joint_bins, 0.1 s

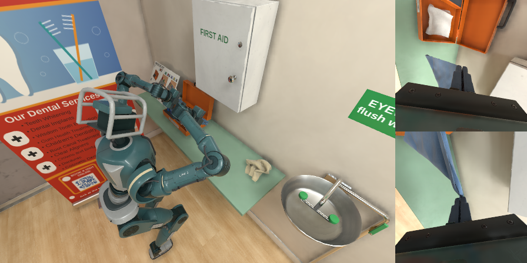R joints 124 35 -85 118 -98 93 -8, 449 -93 295, 71 1 -71, 71 0 71, 2. L joints 137 42 -99 121 87 -83 -11, 448 132 294, 71 0 -71, 71 0 71, 2. Torso joints 265. Base. Camera -4 -684 935, 41 60 -69, 81 -59 -4

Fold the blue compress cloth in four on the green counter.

128 128 128 128 128 128 128 0 128 128 128 127 129 127 127 13 128 128 128 128
